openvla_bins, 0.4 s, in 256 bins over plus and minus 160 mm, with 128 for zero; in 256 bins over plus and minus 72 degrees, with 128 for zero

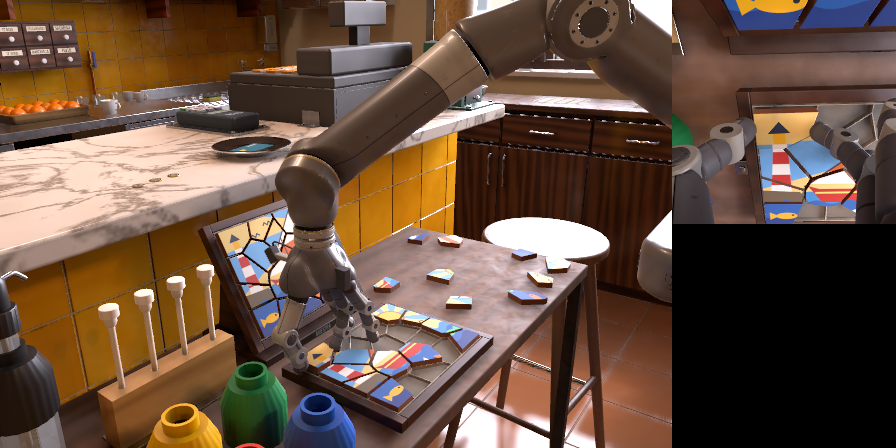R -27 194 898, 3 95 32, 69 -25 68, 53, tips 0 -40 176, 30 102 174, 0 36 178, -30 95 176. Base. Camera 517, -3 -94 -33

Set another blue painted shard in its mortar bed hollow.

128 129 128 128 128 128 94 128 121 129 128 123 131 128 137 129 128 128 128 128 128 128
